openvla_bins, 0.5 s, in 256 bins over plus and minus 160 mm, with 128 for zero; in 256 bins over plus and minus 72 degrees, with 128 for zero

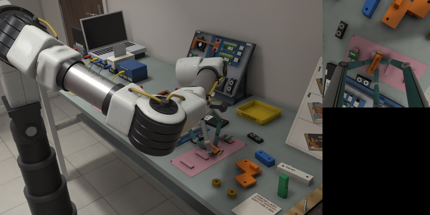R 158 131 1166, 26 81 53, -83 46 -30, 29, tips 0 -23 200, 17 10 200, -17 11 200. Base. Camera 680, -8 -88 -46

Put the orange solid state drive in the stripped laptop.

128 128 128 128 128 128 8 128 138 126 116 121 124 134 124 125 128 128 128
